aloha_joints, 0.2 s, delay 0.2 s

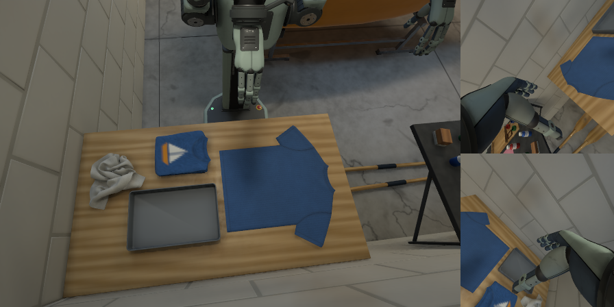R joints 157 -11 22 46 40 -69 -18, 559 -67 577, 0 0 -100, 100 0 0, 81, tips 13 -10 103, 18 89 104, 3 89 105, -11 90 102. L joints 170 -3 -71 86 -77 -44 9, 384 411 528, 0 0 -100, -100 0 0, 81, tips 13 10 103, 18 -89 104, 3 -89 105, -11 -90 102. Torso joints 755. Base. Camera 879 -138 982, -35 5 -94, 5 100 3
[2.964, -0.046, -1.234, 1.498, -1.344, -0.764, 0.160, 1.00, 0.013, 0.010, 0.103, 0.018, -0.089, 0.104, 0.003, -0.089, 0.105, -0.011, -0.090, 0.102, 2.735, -0.199, 0.376, 0.806, 0.699, -1.207, -0.307, 1.00, 0.013, -0.010, 0.103, 0.018, 0.089, 0.104, 0.003, 0.089, 0.105, -0.011, 0.090, 0.102, 0.755, 0.000, 0.000, 0.000]

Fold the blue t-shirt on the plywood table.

[2.972, -0.053, -1.240, 1.507, -1.349, -0.767, 0.158, 1.00, 0.013, 0.010, 0.103, 0.018, -0.089, 0.104, 0.003, -0.089, 0.105, -0.011, -0.090, 0.102, 2.750, -0.191, 0.387, 0.826, 0.706, -1.199, -0.311, 1.00, 0.013, -0.010, 0.103, 0.018, 0.089, 0.104, 0.003, 0.089, 0.105, -0.011, 0.090, 0.102, 0.755, 0.072, 0.031, 0.050]
